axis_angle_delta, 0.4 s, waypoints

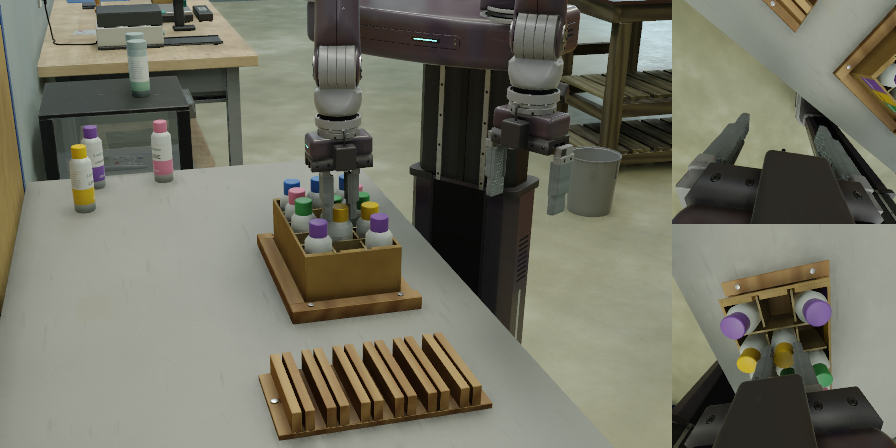R 340 47 131, 0 1 -100, 80 -60 -1, 27. L 265 320 196, 1 0 -100, -15 -99 0, 94. Base. Camera 1350 852 625, -72 -58 -37, -63 78 0

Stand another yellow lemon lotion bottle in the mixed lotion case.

right position: 0.0 0.0 -0.2; rotation: -0.54 -0.84 -0.01 0.5; gripper: 0.0
left position: 0.0 -0.1 0.0; rotation: 0.26 -0.46 -0.85 0.4
base: 0.0 0.0 0.0
